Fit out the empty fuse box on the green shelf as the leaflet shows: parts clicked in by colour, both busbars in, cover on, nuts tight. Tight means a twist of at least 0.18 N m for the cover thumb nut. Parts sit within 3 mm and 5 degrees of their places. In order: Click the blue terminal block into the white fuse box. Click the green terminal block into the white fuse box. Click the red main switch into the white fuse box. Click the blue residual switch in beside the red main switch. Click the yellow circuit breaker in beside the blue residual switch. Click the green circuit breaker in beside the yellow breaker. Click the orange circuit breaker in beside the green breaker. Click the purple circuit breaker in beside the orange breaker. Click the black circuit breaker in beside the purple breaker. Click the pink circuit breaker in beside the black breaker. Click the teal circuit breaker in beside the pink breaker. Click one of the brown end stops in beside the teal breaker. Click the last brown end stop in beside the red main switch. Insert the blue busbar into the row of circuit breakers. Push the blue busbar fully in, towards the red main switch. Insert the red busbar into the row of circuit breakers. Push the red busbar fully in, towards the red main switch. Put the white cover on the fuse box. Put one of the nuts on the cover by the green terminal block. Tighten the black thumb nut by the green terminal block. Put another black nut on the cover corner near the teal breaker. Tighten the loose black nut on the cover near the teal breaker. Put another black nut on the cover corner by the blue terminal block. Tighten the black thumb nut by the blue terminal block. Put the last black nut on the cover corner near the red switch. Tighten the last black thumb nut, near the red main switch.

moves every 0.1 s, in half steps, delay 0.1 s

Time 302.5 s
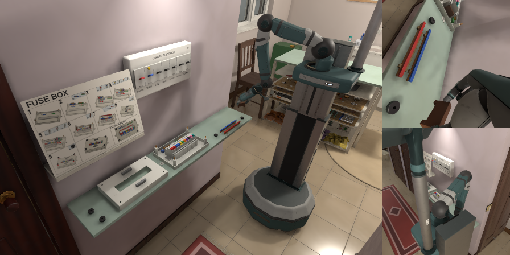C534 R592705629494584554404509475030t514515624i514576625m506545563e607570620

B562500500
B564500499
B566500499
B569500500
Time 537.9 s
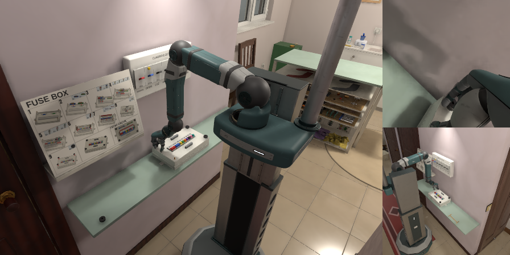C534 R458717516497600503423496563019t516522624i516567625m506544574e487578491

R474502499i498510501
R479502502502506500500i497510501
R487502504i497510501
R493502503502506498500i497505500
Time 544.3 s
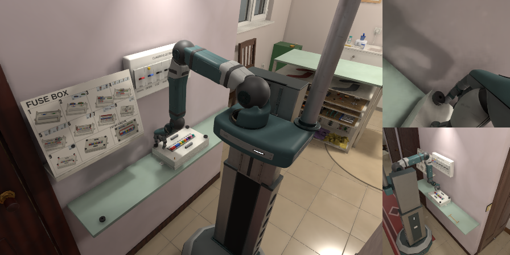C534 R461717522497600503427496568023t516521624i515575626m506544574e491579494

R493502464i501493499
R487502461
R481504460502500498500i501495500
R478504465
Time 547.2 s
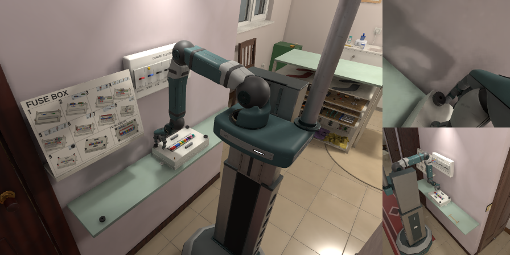C534 R461717522497600503426495567024t516521624i514577626m506544574e490579494

R493502464500502498500i501494499
R485502462500500498500i501495500
R481502460
R477502459502498498500
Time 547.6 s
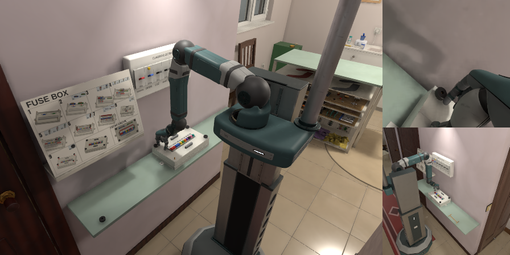C534 R464717520497600503426496568021t516521624i515572625m506544574e490579494

R471504458502496498500i501498500
R467504461502496498500i501500500
R466504467i501502500
R463502470502498498500i500503500
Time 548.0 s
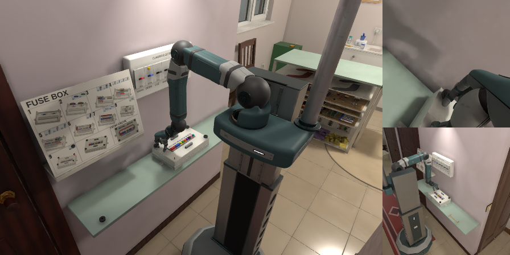C534 R462717516497600503424496565019t516522624i516567625m506544574e489579492

R462502474502498498500i500505501
R461502480i499507501
R462502485500500498500i499507501
R465502489i499508501
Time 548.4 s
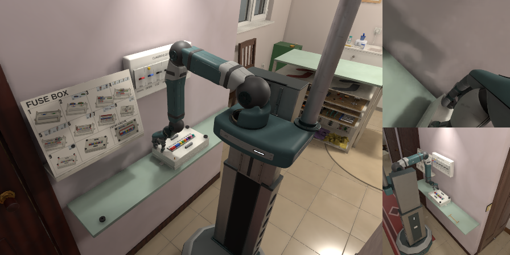C534 R459717515497600503423496564019t516522624i516567625m506544574e487579491

R471502494i498509501
R474502497502504500500i498510501
R480502500502506500500i497509501
R483502505502506498500i497508501
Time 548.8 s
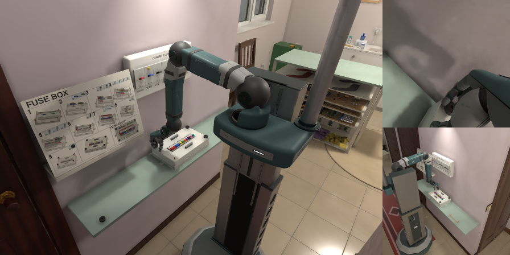C534 R456717517497600503423496563020t516522624i517570625m506544574e487579491

R484502507
R478500500511492494500i499500500
R471498492522476490500i501496499
R470500484531464486500i501494499
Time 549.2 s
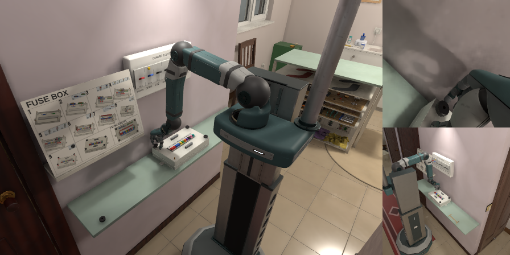C534 R456717522498600505422495563024t516522624i514578626m506544574e489580492

R476502475534456480500
R479504472536456481500
R481504472534462484500
R481504474522478490500
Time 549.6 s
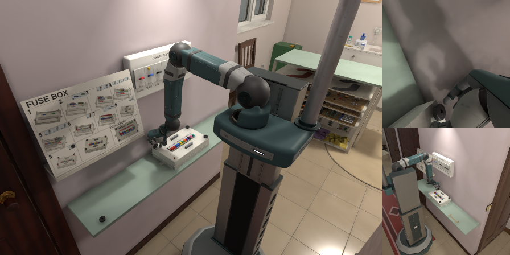C534 R455717523504596529406494534022t516521624i515573625m506544574e487581491

hold
R482502476
hold
Rt499503500i500496500
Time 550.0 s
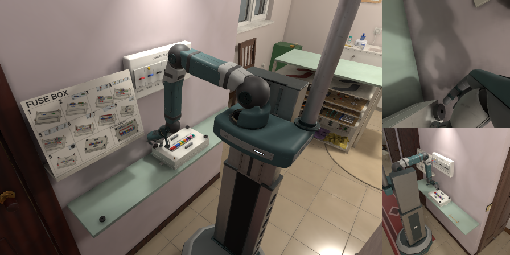C534 R455717523504593538403495524022t516521624i515573625m506544574e486582490

hold
Ri500495500
Rt500503500i500495500
Ri500495500
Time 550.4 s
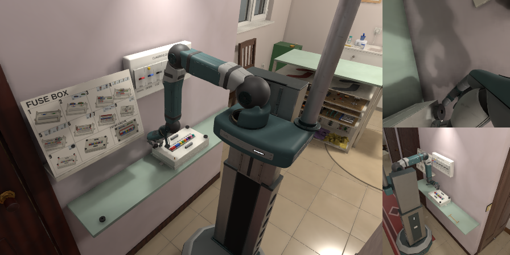C534 R455717523504593538403495524017t515524624i515569625m506544574e486582490

Rt500503500i500495500
Rt500503501i501500500
Ri500501500
Rt500504500
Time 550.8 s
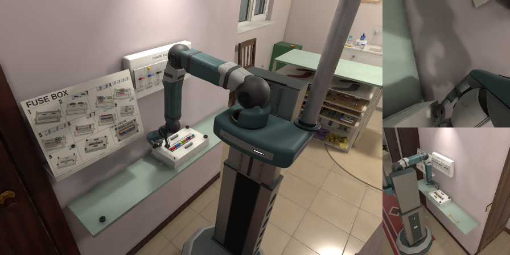C534 R455717523504593538403495524013t515527624i515566626m506544574e486582490

Rt500506500
Rt500502500i500498500
Rt501510497i501489497m500500499
Rt502519493i503480493m500500497
Rt503525490i504475490
Ri504477491m500500497
Rm500500497
Rt504527490i505474490m500500497
Rt504527489m500500497
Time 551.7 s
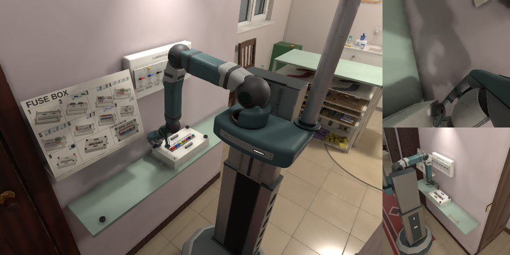C534 R455717523504593538403495524008t514531624i515564625m507544570e486582490

R482502478500502500500m500500497
R482502478494510501500t506528489m500500497
R482500478485520503500t509528489m500500497
R483500480480528506500t511529488i492478489m500500497
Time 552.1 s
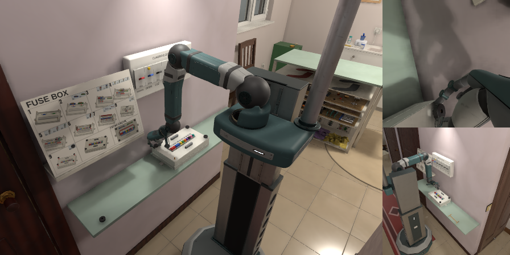C534 R455717523504593535404494527005t511531624i528559624m507544566e486582490

R483500482478532510500t513529488m500501498
R483498482478534510500
R483498484479534512500t514521492i495482492m500501499
R483500484481532513500t514523492i496480492
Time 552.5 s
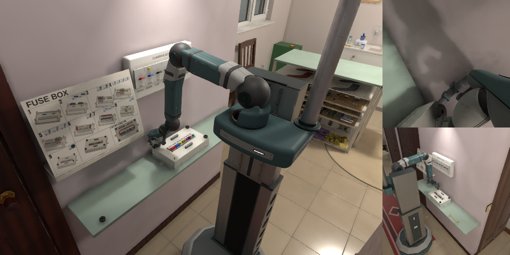C534 R455717523502598519412493547007t511532624i523562625m507545563e488580492

R483500484484528511500t512526490i498477491
R481500482491518506500t506528488i502475490
Rt502526489i505476490
Rt500525490
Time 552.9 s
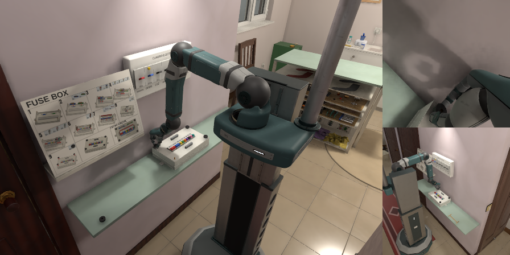C534 R455717524497600506422494563007t523533624i515564625m507545562e489580493

Rt499525490i505475490
R478500479502504500500i501473489
R478500479497512506500
R479500480490522510500t504527489i497473487
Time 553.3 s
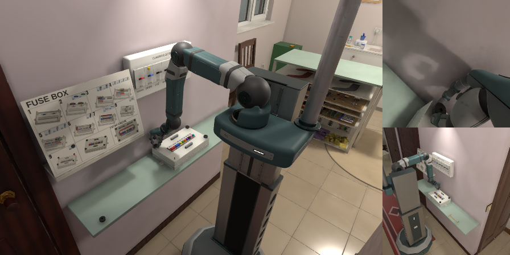C534 R455717524496600506423493564008t519532624i524564626m507545562e489580493

R481500480487528514500
R481500482487530516500t509527489
R483500482487530516500t504527489i504476490
R483500480488528518500t502525490i504479492
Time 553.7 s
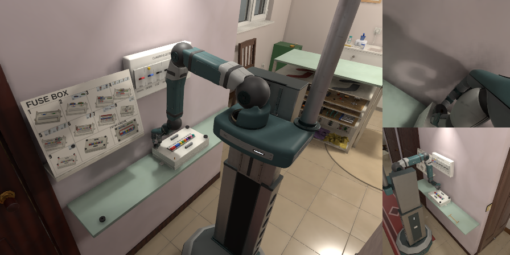C534 R455717524487599498436493576008t521531624i515563625m507545562e489581494

R483500480491528517500t500527489i504477491
R483500480491526517500i504476490
R483500480491524517500t500527489
R483500480493522517500t499520493i503482494
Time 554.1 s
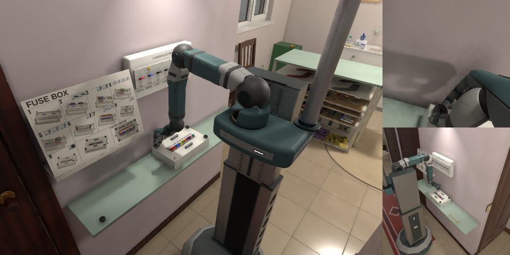C534 R455717524473596492452494588008t521532624i515563625m507545562e490583495

R483500480496516511500t498513496i501490497
Ri502489497
Rt499517494i502486495
Rt500520493i503483494
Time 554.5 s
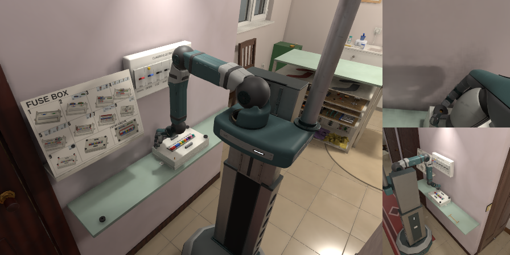C534 R455717524464593491462494592009t519531624i515564625m507545562e490584495

Rt500516495i502486495
Rt500505499i501495499
Rt500499500i500501500
Rt500497500i500504500
R481500480t500496500i500506500
Rt498492499i500508500m500499505
Rt497493499i500505500m500499506
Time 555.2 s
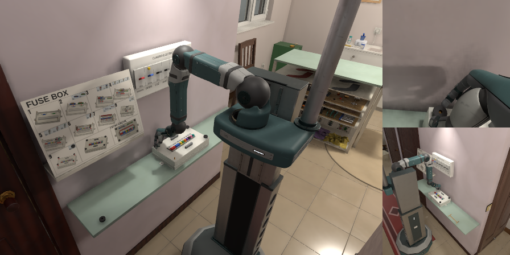C534 R455717524464593491462494592015t519527625i515567625m507545562e490584495

Rt497496500m500500506
Rt497499500m500500506
Rm500499505
R480502478503498496500t499501500m500499504
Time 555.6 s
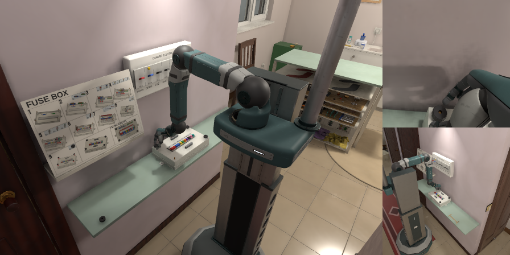C534 R455717524464593491462494592023t516520624i515572625m507545570e490584495

R478502477512480482500
R474500477521462467500
R472498476525454464500
R472498476527454466500
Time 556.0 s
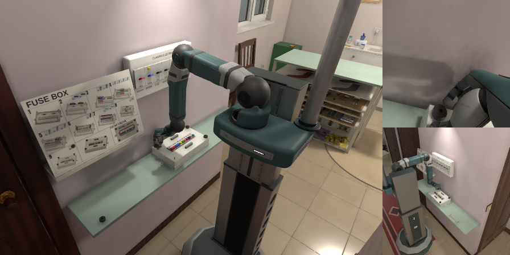C534 R455717524476597494448493585022t515521624i515572625m507543574e490582495

R474500475528454471500
R477502473530454473500
R477502471531454475500
R477502471535454478500
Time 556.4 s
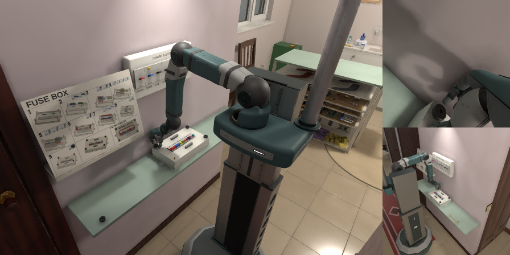C534 R455717524497600509421493560021t515521624i515572625m507543574e489580493

R479504470539454479500
R481504470538458483500
R481504472525474488500
hold
